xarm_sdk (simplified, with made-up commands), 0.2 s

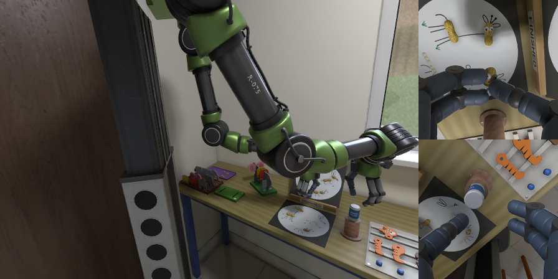R 583 -59 963, 0 0 -100, 5 -100 0, 43, tips 0 -31 146, 12 30 147, -12 30 147. L 492 101 876, 0 0 -100, 91 42 0, 0, tips 0 9 130, 12 -9 131, -12 -6 129. Base. Camera 61 -604 1381, 3 96 -27, 99 -6 -9
right.set_servo_cartesian([582.7, -58.6, 962.6, 180.0, 0.0, 3.0])
right.set_gripper_position(293)
right.move_thumb(0.0, -30.9, 145.6)
right.move_index(11.5, 29.7, 146.6)
right.move_middle(-11.5, 29.6, 146.6)
left.set_servo_cartesian([492.2, 101.4, 876.0, -179.9, -0.3, 114.7])
left.set_gripper_position(0)
left.move_thumb(0.0, 9.1, 129.8)
left.move_index(11.5, -9.3, 130.5)
left.move_middle(-11.5, -6.1, 129.1)
base.move(0.0, 0.0, 0.0)

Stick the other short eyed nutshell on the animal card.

right.set_servo_cartesian([582.7, -58.6, 962.5, 179.9, 0.0, 3.0])
right.move_index(11.5, 29.8, 146.5)
right.move_middle(-11.5, 29.7, 146.5)
left.set_servo_cartesian([520.9, 56.5, 813.8, -180.1, 0.3, 106.5])
left.move_thumb(0.0, 6.2, 128.2)
left.move_index(11.5, -6.3, 129.0)
left.move_middle(-11.5, -6.3, 129.4)
base.move(0.0, 0.1, 0.0)
